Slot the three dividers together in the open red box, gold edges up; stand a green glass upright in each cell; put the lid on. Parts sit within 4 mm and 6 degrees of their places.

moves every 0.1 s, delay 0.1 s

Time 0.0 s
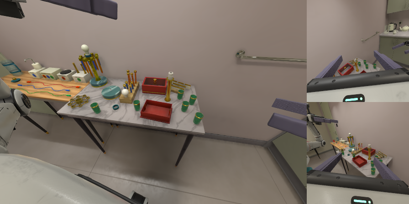C543 R566543289436522574577525559128e605599213 L474503328578525557558501419128e392554304 E521543

hold
B501500504
B505500514
B510500527
B515501540
R499500501 L499500501 B518501552
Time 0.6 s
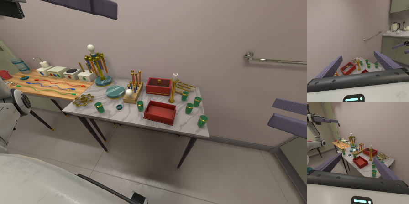C542 R566543289436522574577525559128e605599213 L474503328578525557558502419128e392554304 E521543

B521501561
L499500500 B524501568
R500500501 B526502572
B526502574
B525502572
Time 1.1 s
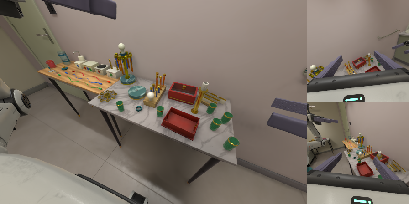C543 R566543289436522573576526559128e605598213 L473503328578525557558501419128e392554303 E521543

B524501569
B522501563
B519501554
R500500499 B515501543
B511501531
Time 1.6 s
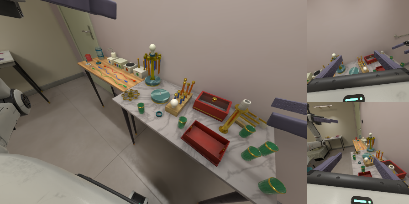C543 R566543289436522573576526559128e605598210 L473503328578525557558501419128e393554304 E521543

L501500499 B506500518
R501500499
hold
L501500500
hold
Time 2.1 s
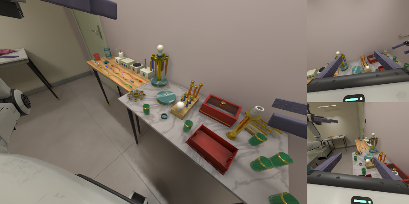C542 R566543289436522573577525559128e605599213 L473503328578525557558501419128e392554304 E521543

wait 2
E495500
E474502
E442505
E410508
E391509
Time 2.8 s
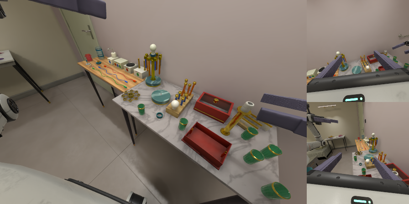C543 R557543297426522564567525569128e606598228 L460503323570525567569501428128e383554288 E512543

E389509
E407507
E440505
hold
hold
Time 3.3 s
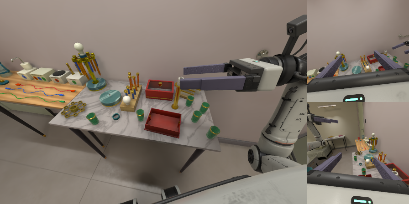C545 R518542317405522521526525593128e594598279 L420502293529525592595501469128e369553225 E484546

hold
hold
hold
hold
R503503505500500498460
R507507512500501496460
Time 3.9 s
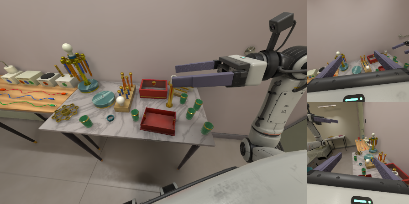C546 R516542317404523519524525594128e593597281 L419502291527525593596501471128e369553222 E483546

R512514522500501494460
R517520531499501491460
R521524537499502489460
R523526541499503487460
R523526542499503487460
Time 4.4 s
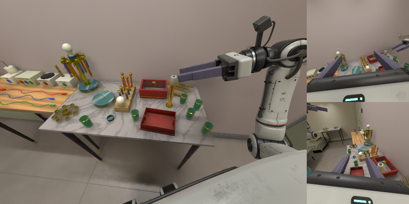C546 R526554335411540521531522593046e600591284 L419502291527525593596501471128e369553222 E483546

R524526542499503487474e509483512
R524526541500503487500e507483512
R524526541500503487500e506481513
R525526542499503487500e504480514
R525526542499503487500
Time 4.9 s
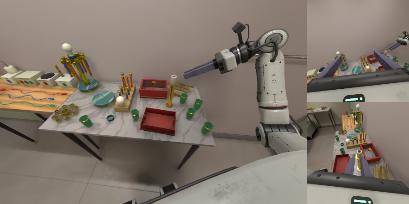C546 R538566355422558523538516591020e603583289 L419502291527525593596501471128e369553222 E483546

R524526541500503487500
R524525541500503487500
R524526541500502487500
R523527539500502488500
R521528536500503489500
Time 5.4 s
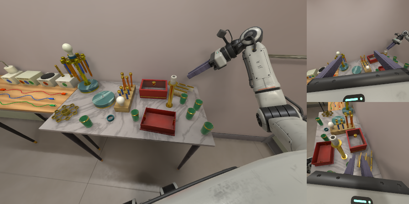C546 R552581378439575524544508589020e602572298 L419502291527525593596501471128e369553222 E483546

R519530533500503489500
R516532529500502491500
R512532523501502493500
R507526514501501495500
R502518506e494506501
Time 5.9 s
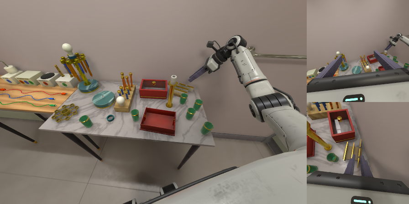C546 R561599393453585525548501588020e596566305 L419502291527525593596501471128e369553222 E483546

R500509502
hold
hold
hold
hold
R500507500
